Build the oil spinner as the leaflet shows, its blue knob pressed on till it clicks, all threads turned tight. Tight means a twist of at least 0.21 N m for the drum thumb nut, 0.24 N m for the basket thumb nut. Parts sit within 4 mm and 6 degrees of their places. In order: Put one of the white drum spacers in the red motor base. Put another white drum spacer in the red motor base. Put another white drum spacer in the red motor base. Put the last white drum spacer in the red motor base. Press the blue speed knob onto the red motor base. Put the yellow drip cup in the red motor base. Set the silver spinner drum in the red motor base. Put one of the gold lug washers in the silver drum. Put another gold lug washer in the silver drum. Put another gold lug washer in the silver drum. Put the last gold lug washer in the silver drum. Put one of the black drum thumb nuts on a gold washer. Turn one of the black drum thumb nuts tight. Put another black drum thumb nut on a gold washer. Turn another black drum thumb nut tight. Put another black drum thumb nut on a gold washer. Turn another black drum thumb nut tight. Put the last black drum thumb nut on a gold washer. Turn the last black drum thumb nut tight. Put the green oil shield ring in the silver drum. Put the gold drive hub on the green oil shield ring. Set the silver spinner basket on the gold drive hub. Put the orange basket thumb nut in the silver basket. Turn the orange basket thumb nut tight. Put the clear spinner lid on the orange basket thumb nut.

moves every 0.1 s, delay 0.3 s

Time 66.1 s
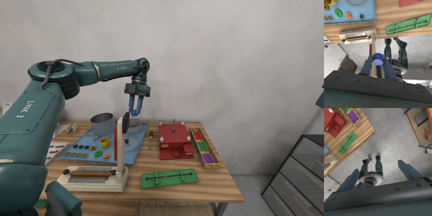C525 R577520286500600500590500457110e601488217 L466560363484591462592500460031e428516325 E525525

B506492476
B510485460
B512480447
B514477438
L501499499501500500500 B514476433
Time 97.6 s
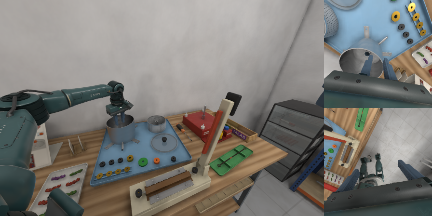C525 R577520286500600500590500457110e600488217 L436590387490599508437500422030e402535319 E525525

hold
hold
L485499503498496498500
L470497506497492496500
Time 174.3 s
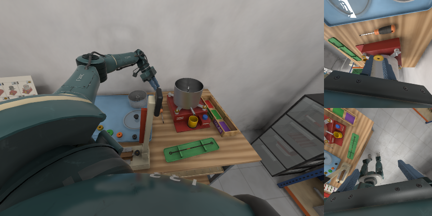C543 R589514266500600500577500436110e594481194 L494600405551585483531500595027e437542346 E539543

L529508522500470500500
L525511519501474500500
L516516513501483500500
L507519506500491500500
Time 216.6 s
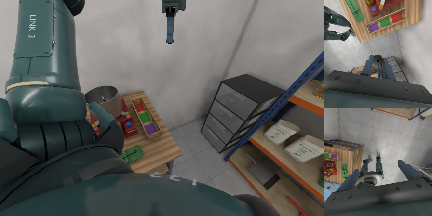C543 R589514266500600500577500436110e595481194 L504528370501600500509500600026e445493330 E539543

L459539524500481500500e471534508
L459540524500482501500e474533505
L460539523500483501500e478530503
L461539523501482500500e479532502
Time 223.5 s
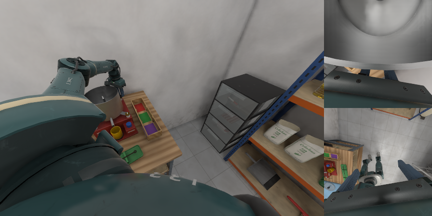C543 R589514266500600500577500436110e594481194 L423619413500600500412500548032e422544340 E539543

L514500507
L515500522
L507500521
L495500511
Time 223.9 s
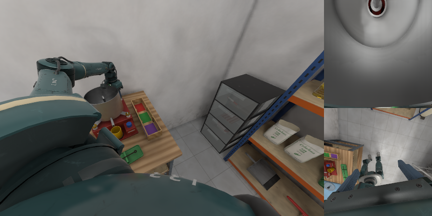C543 R589514266500600501577500436110e595481194 L422620406500600500412500548031e413542335 E539543

L484499493
L484500479
L491500479
L503500488
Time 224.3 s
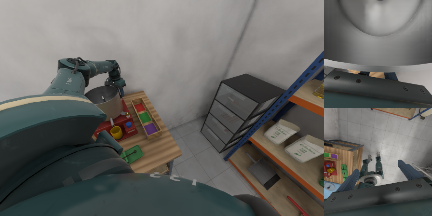C543 R589514266500600500577500436110e594481194 L423620412500600500412501548032e420543339 E539543

L514500507
L515500522
L507500521
L495500510
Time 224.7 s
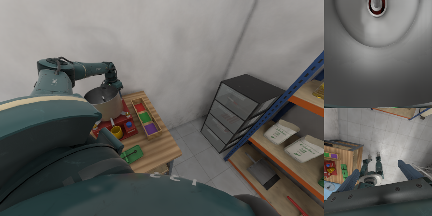C543 R589514266500600501577500436110e595481194 L422620406500600500412500547032e415542336 E539543

L484500493
L484500479
L491500479
L502500487
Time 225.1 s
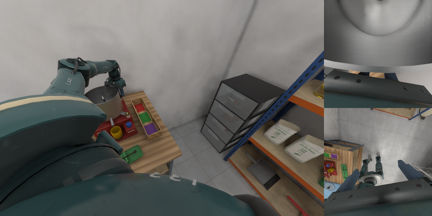C543 R589514266500600500577500436110e594481194 L423620412501600500412501548032e420543339 E539543

L508500494
hold
hold
hold
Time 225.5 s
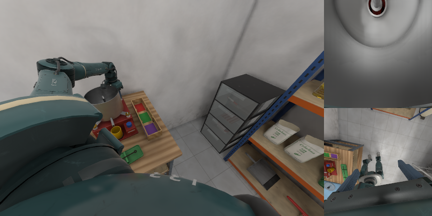C543 R589514266500600500577500436110e595481194 L422620405500600500412500548031e412542334 E539543

L509500513
L514500524
L508500522
L495499511
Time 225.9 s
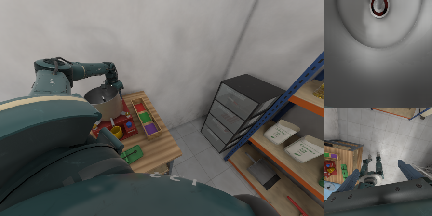C543 R589514266500600500577500436110e595481194 L422620405500600500412500548032e412542334 E539543

L484499493
L484500479
L491500478
Re500500499 L503501488e488494492
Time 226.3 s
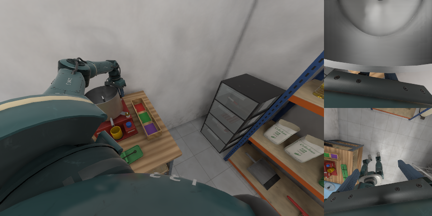C543 R589514266500600500577500436110e594481194 L423620412500600500412500548032e420544339 E539543

L514501507
L516500522
L507499521
L495499511
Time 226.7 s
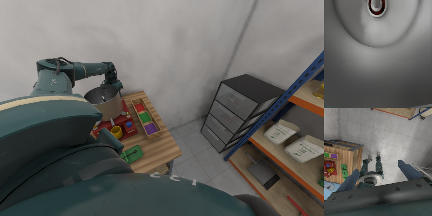C543 R589514266500600501577500436110e595481194 L422620406500600500412500548031e413542335 E539543

L484500493
L484501479
L491501478
L503501488
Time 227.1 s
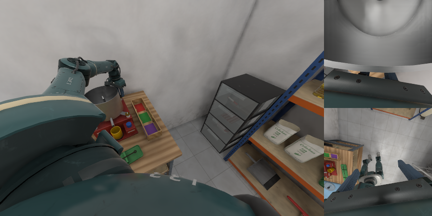C543 R589514266500600500577500436110e594481194 L423620412501600500412501548032e420543339 E539543

L514500507
L515500521
L507500522
L495500512
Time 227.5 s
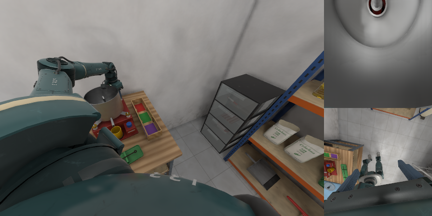C543 R589514266500600501577500436110e595481194 L422620406500600500412500548031e413542335 E539543

L485500493
L484500478
L491500478
L503500488
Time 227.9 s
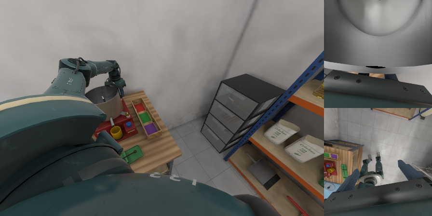C543 R588514266500600500577500436110e594481194 L423620412501600500412501548032e420543339 E539543

L514500508
L515500522
L507500521
L495500511
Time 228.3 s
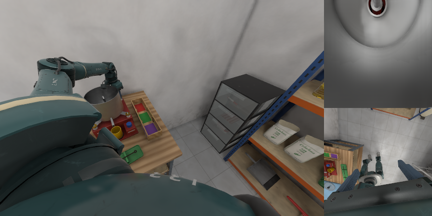C543 R589514266500600501577500436110e595481194 L422620406500600500412500547031e415542336 E539543

L485500493
L484500479
L491500478
L503501488
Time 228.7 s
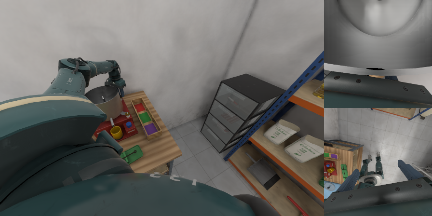C543 R589514266500600500577500436110e594481194 L423620412500600500412500548032e423544340 E539543

L514500507
L515500521e530501518
L508500522
L496499512
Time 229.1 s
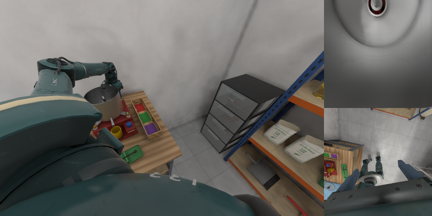C543 R589514266500600501577500436110e595481194 L422620406500600500412500548031e413542335 E539543

L484500493
L484501478
L489501475
L502500486
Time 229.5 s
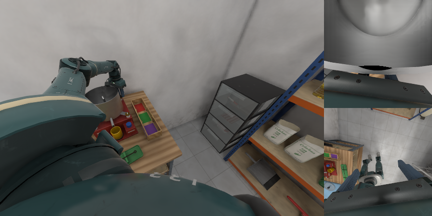C543 R588514266500600500577500436110e594481194 L423620412500600500412500548032e423544340 E539543

L514500507
L515500521
L509500515
L497501500
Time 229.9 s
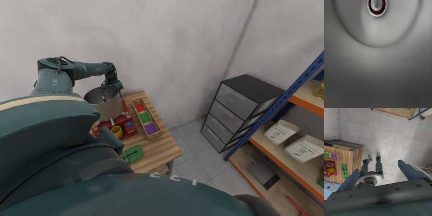C543 R589514266500600501577500436110e595481194 L422620406500600500412500548031e413541335 E539543

L494500496
hold
L500500500
hold
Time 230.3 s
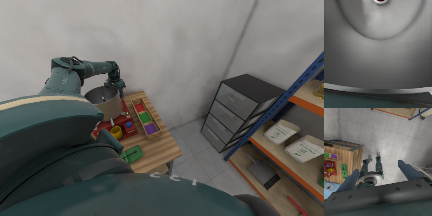C543 R589514266500600500577500436110e594481194 L423621409500600500412500548031e418542338 E539543

L500500500500500500469
hold
hold
hold
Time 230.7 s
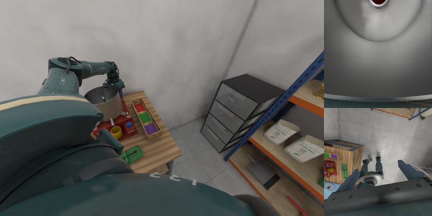C543 R589514266500600500577500436110e594481194 L422621409500600500412500548031e418542338 E539543

L499500500500501500500
L499500500500505500500
L499500500500511500500
L499500500500514500500
L499500500500514500500
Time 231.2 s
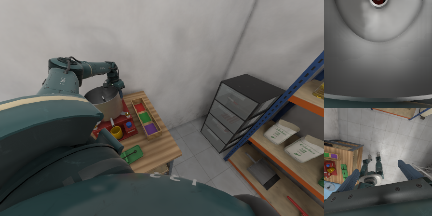C543 R589514266500600500577500436110e594481194 L422621409500600500413500549027e418542338 E539543

L499500500500509500500
hold
hold
L499500500500500500510
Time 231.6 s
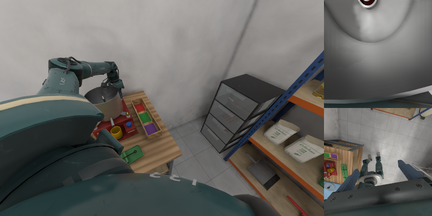C543 R589514266500600500577500436110e594481194 L423621409500600500423500564026e418543338 E539543

hold
hold
hold
L501500500500499500500
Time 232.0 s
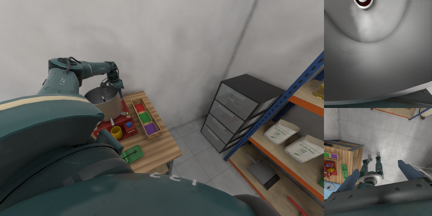C543 R589514266500600500577500436110e594481194 L422621409500600500424500565027e418543338 E539543

L501500500500494500500
L500500500500489500500
L500500500500487500500
L500500500500487500500
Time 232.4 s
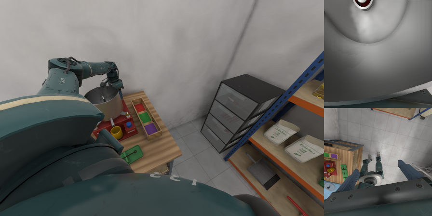C543 R589514266500600500577500436110e594481194 L422621409500600500423500564036e418543338 E539543

L500500500500492500500
hold
hold
L500500500500500500465
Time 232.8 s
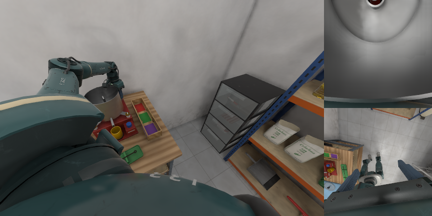C543 R589514266500600500577500436110e595481194 L422621409500600500413500550036e418543338 E539543

hold
hold
hold
L499500500500501500500
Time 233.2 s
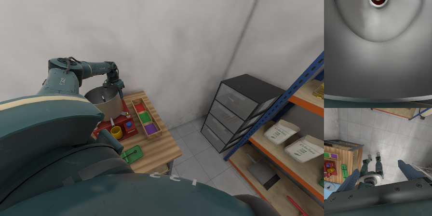C543 R589514266500600500577500436110e595481194 L422621409500600500412500548030e418543338 E539543

L499500500500506500500
L499500500500511500500
L499500500500514500500
L499500500500514500500
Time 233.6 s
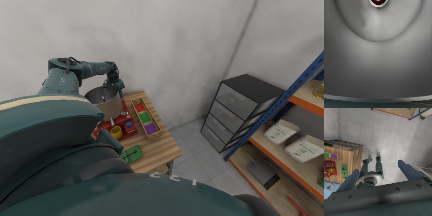C543 R589514266500600500577500436110e594481194 L422621409501600500413501549027e418543338 E539543

L499500500500509500500
hold
hold
L499500500500500501510
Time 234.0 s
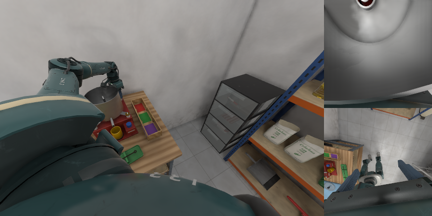C543 R589514266500600500577500436110e594481194 L422621409501600500423501564026e418543338 E539543

hold
L500500500500500500500
hold
L501500500500499500500
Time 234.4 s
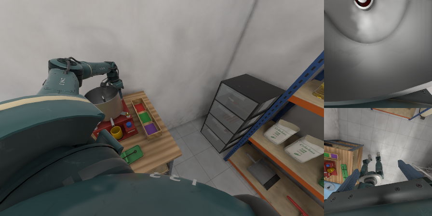C543 R589514266500600500577500436110e595481194 L422621409500600500424500565034e418543338 E539543

L500500500500494500500
L500500500500489500500
L500500500500487500500
L500500500500488500500
L500500500500492500500
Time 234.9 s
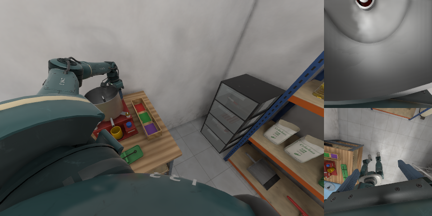C543 R589514266500600500577500436110e595481194 L422621409500600500421500562036e418543338 E539543

hold
hold
L500500500500500500464
hold
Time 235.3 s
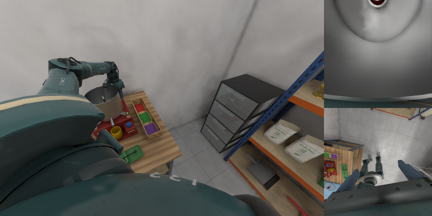C543 R589514266500600500577500436110e595481194 L422621409500600500412500547036e418543338 E539543

hold
hold
L500500501501501500500
L500500501501506500500
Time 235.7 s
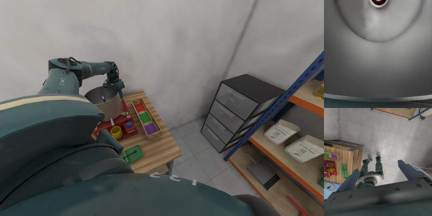C543 R589514266500600500577500436110e594481194 L422621409500600500412500547027e418543338 E539543

L499500501500512500500
L499500501500515500500
L499500500500514500500
L499500500500509500500
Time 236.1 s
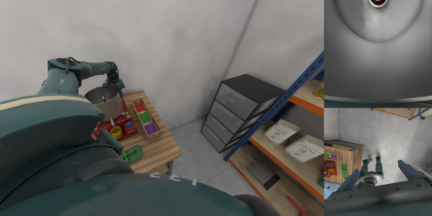C543 R589514266500600500577500436110e595481194 L422621409500600500415500552027e417543338 E539543

hold
hold
L499500500500501500510
hold
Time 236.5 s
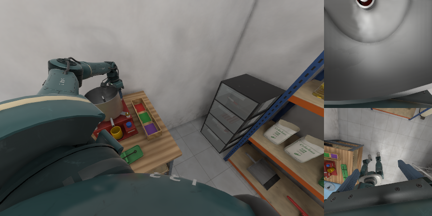C543 R589514266500600500577500436110e594481194 L422621409501600500423501564026e417543338 E539543

hold
hold
L501500500500499500500
L500500500500494500500
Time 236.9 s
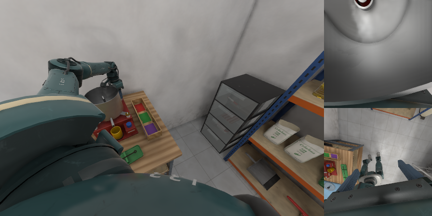C543 R589514266500600500577500436110e595481194 L422621409501600500424501565036e417543338 E539543

L500500500500490500500
L500500500500487500500
L500500500500488500500
L500499500500492500500
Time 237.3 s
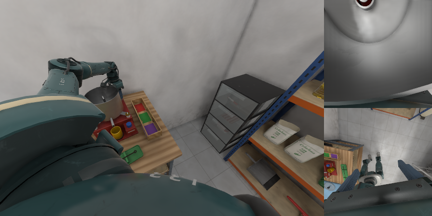C543 R589514266500600500577500436110e594481194 L422621409501600500422501562036e417543338 E539543

hold
L500500500
L500500500500500500464
hold
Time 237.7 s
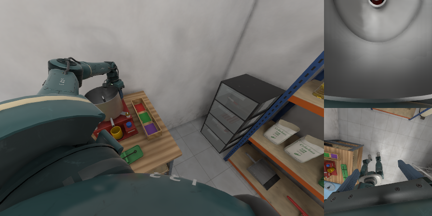C543 R589514266500600500577500436110e595481194 L422620409501600500412501548036e417543338 E539543

hold
hold
L499500500500501501500
L499500500500506501500
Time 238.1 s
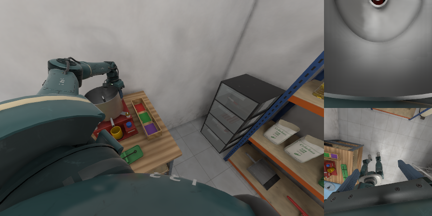C543 R589514266500600500577500436110e594481194 L422620409501600500412501548027e417543338 E539543

L499500500500512500500
L499500500500515500500
L499500500500514500500
L499500500500509500500
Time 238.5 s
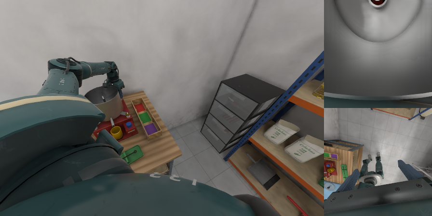C543 R589514266500600500577500436110e594481194 L422620409500600500414500550027e417543338 E539543

L499500500500504500500
hold
hold
L499500500500501500511
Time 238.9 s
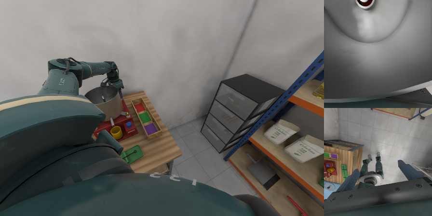C543 R589514266500600500577500436110e594481194 L422620409501600500423501564027e417543338 E539543

hold
hold
hold
L501492500
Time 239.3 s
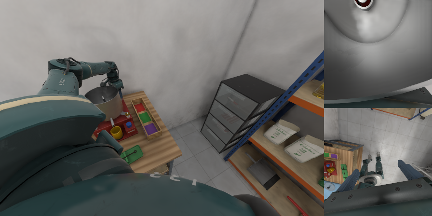C543 R589514266500600500577500436110e595481194 L422620409501600500424500565038e417543338 E539543

L501478500
L508466496500503501506
L522461488499507502500
L534461482498511502500
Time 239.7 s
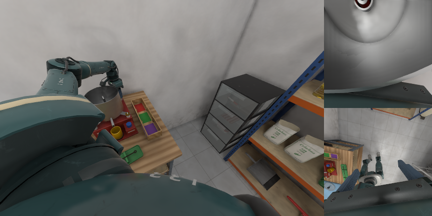C543 R589514266500600500577500436110e595481194 L422616409501600500424500565038e416542337 E539543

L540462479498513502500
L542462479498514503500
L543462478498514503500
L543462478497514503500e508487504
